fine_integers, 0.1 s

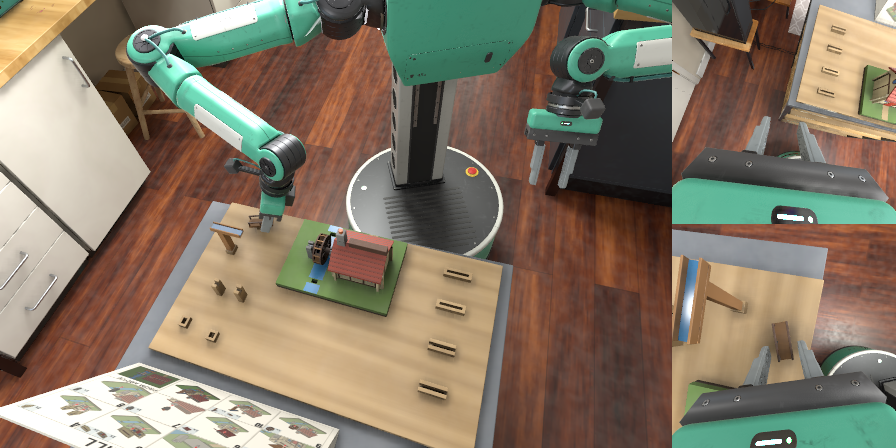R 382 -481 43, -4 -35 -94, -100 9 0, 40. L 494 77 186, 50 -18 -85, -34 -94 0, 40. Camera 987 -314 848, -57 -1 -82, 11 99 -9
38203,-48059,4292,19203,-21097,3461,4013,49418,7657,18638,28824,-5031,8333,4015

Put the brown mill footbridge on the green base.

38120,-48022,4074,19214,-21093,3473,4013,49388,7689,18654,28810,-5026,8336,4015
